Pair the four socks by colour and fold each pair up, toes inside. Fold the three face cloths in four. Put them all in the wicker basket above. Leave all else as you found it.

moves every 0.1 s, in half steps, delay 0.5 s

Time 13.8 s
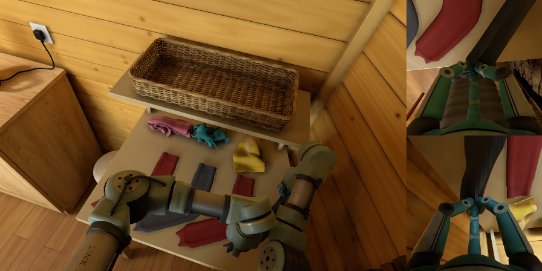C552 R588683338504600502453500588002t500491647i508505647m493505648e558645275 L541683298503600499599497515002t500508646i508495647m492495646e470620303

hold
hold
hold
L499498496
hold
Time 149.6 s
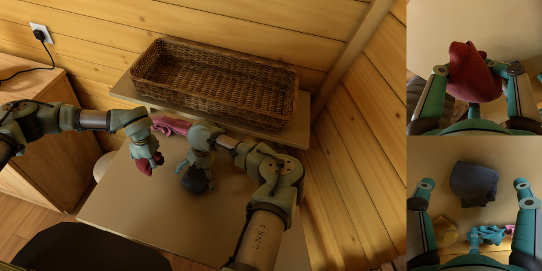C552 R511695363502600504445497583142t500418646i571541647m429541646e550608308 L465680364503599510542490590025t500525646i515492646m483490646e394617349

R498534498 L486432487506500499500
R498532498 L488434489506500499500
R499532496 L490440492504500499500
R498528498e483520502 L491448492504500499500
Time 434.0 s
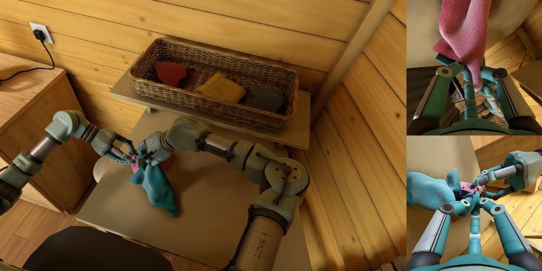C552 R464669363442579519471458586000t500491648i506504648m496505648e552610308 L452682367583554483527490596005t500506647i511493647m503488643e367667319

R503496495524468493500
R503494497522470492500
R503494497522472492500
R501496496520474494500
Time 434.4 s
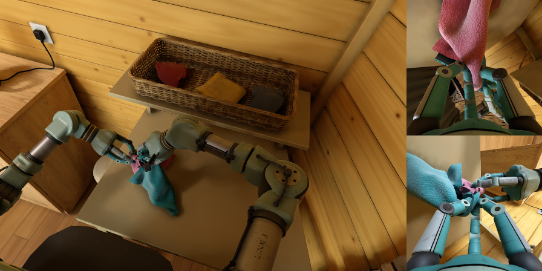C552 R464669363442579519452448571000t500491648i506504648m496505647e553612308 L452682367583554483527490596005t500506647i511493647m503488643e367667319

R501496496513480497500
hold
R503496497
hold
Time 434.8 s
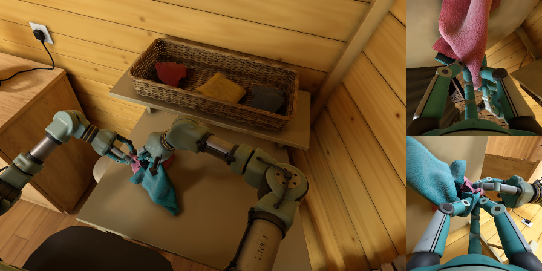C552 R464669362442579520439442553000t500491648i506504648m496505647e553614307 L452682367583554483527490596005t500506647i511493647m503488643e367667319

hold
R503496497507492497500
R503496497513482495500
R503496495520474492500
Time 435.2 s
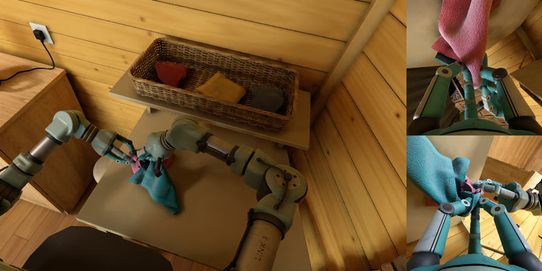C552 R464669363442579519432440542000t500491647i506504648m496505647e553616307 L452682367583554483527490596005t500506647i511493647m503488643e367667319

R503496495522470492500
R503496495522468492500
R503496497522468492500
R503496497522468492500
R501496496524468491500
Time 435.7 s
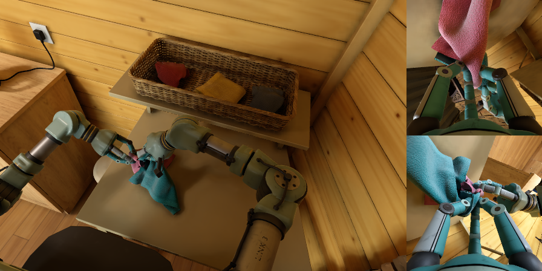C552 R464669363442579520430439537000t500491647i506504648m496504647e553616307 L452682367583554483527490596005t500506647i511493647m503488643e367667319

R503496497524468491500
R503496497524468491500t500536472
R503496497522468492500
R503496497522468492500
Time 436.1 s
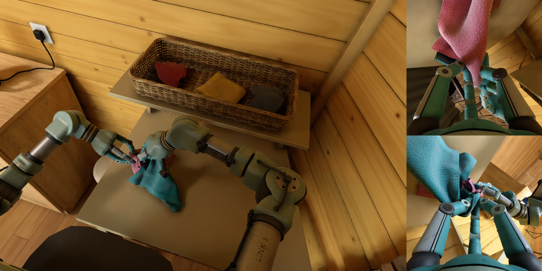C552 R464669362442579519423439517000t500491647i506504648m497504647e553618307 L452682367583554483527490596005t500506647i511493647m503488643e367667319

R501496496522470492500
R501496496522470492500
R501498496520472492500
R503496497520474494500
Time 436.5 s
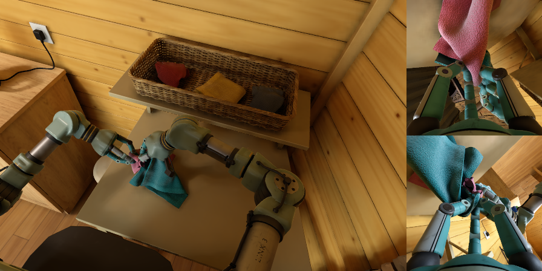C552 R464669362442579520419442494000t500492647i506504648m497504647e553620307 L452682367583554483527490596005t500506647i511493647m503488643e367667319

R503496497518476494500
R503496497518476494500
R503498497516478493500
R503498497515480495500
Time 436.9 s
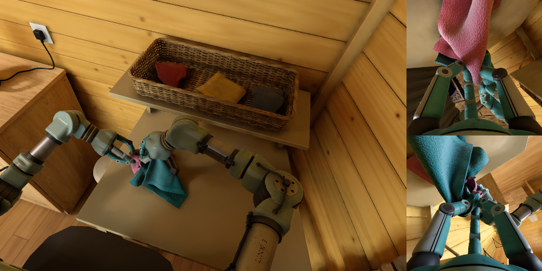C552 R464669362442579520419447473000t500492647i506504648m497504647e553621306 L452682367583554483527490596005t500506647i511493647m503488643e367667319

R503496497513482495500
R503496497511484496500
R503496497509486496500
R503496497509488498500
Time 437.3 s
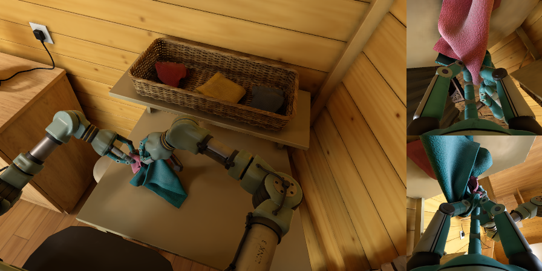C552 R464669362442579519423454456000t500492647i506504648m497504647e553623306 L452682367583554483527490596005t500506647i511493647m503488643e367667319

hold
R503496497504496499500
R503496497502498498500
hold
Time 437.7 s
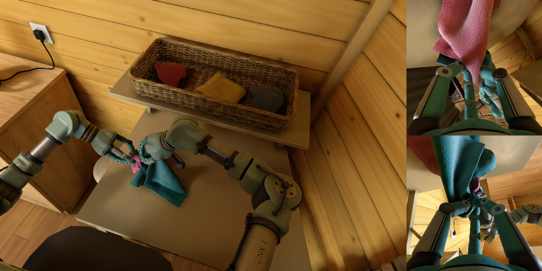C552 R464669362442579519427460444000t500493647i506504648m497504647e552624306 L452682367583554483527490596005t500506647i511493647m503488643e367667319

hold
R503494497
R505492495
R510486494
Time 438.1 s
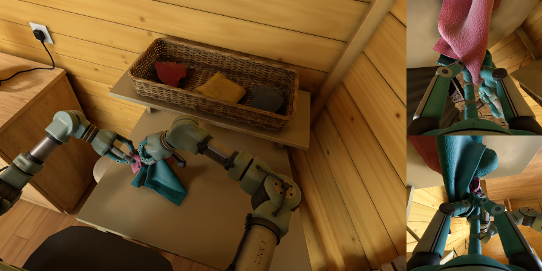C552 R464669362442579519430463439000t500493647i506504649m497504647e552624306 L452682367583554483527490596005t500506647i511493647m503488643e367667319

R514482493
R518478494
R520476494
R520474492
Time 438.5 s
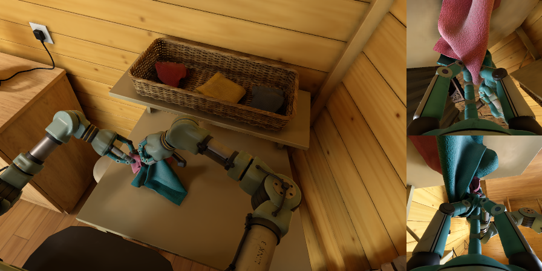C552 R464668362442579519430464438000t500493647i506504649m497504647e552624306 L452682367583554483527490596005t500506647i511493647m503488643e367667319

R520474492
R518476494
R515478495e509482498
Re506484499 Lm524527467
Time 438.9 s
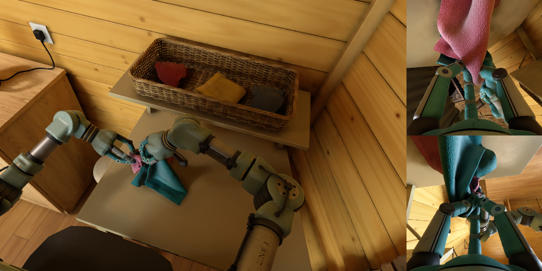C552 R465667362442579519430464438000t500493647i506504649m497504647e554623305 L452681367583553483527490596005t500506647i511493647m503488643e367667319

R509488496
hold
hold
hold
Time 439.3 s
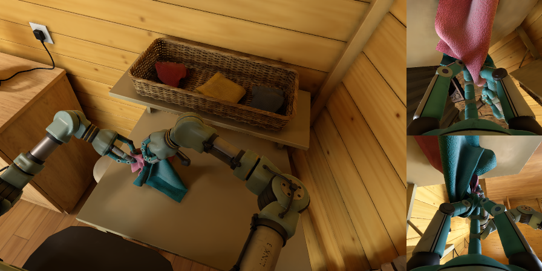C552 R467664361442579520430464438000t500493647i506505649m497504647e556621305 L453681367583553483527490596005t500506647i512494647m505490642e367667320

hold
hold
hold
hold
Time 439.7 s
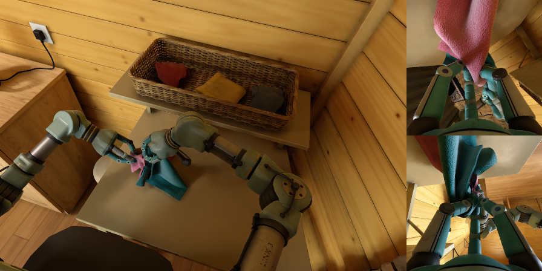C552 R467664361442579519430464438000t500493647i506505649m497504647e556620305 L453681367583553483527490596004t500506647i512494647m505490642e367667320

hold
hold
hold
hold
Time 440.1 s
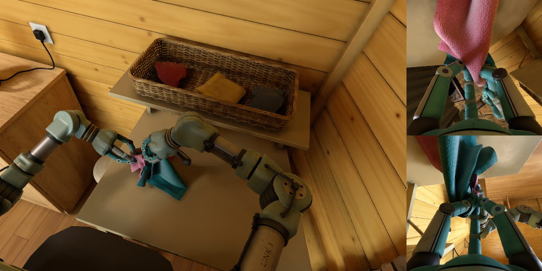C552 R467663361442579519430464438000t500493647i506505649m497504647e556620305 L453681367583553483527490596004t500506647i512494647m505490642e367667320

hold
hold
R509490498485520505500
R507490497469542510500
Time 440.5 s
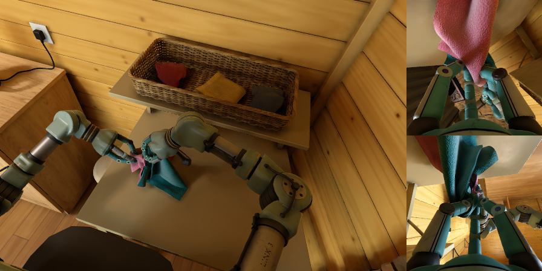C552 R467664361442579519430464438000t500493647i506505649m497504647e556620305 L453681367583553483527490596004t500506647i512494647m505490642e367667320

R509490498456560513500
R507490495452566514500
R507490495452566514500
R507490495452566516500
R507492497452566516500
R507490497450568516500
R505492497450568516500
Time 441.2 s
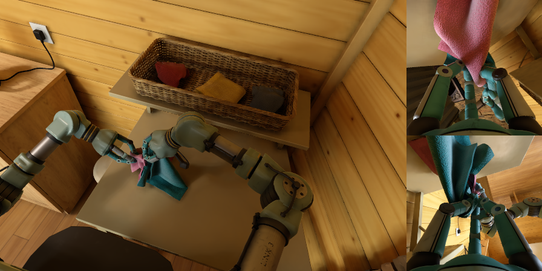C552 R467663361441579519423454456000t500493647i506505649m497504647e556619305 L453681367583553483527490596004t500506647i512494647m505490642e367667320

R505490495450566516500
R505492495452566516500
R505492495452566516500
R503490497451568518500e497468503
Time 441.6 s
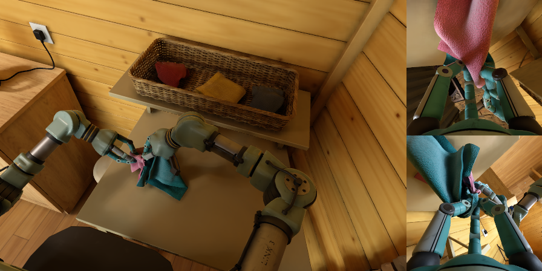C552 R468663361442579520420440500000t500493647i506505649m497504647e557615305 L453681367583553483527490596004t500506647i512494647m505490642e367667320

R503490497449568518500m538476456
R503490497449566518500
R505492497449566518500
R505492497452566516500
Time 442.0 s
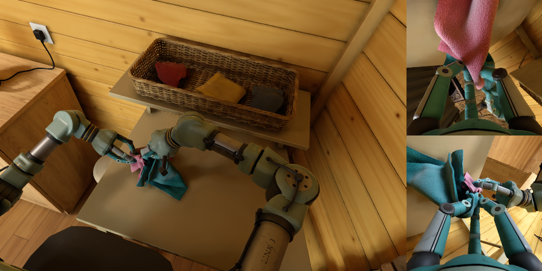C552 R468663361442579520434440545000t500493647i506505649m497504647e557611305 L452681367583553483527490596004t500506647i512494647m505490642e367667320

R503492497452568516500
R501490496451566518500
R503490497453564517500
R503492497466546513500
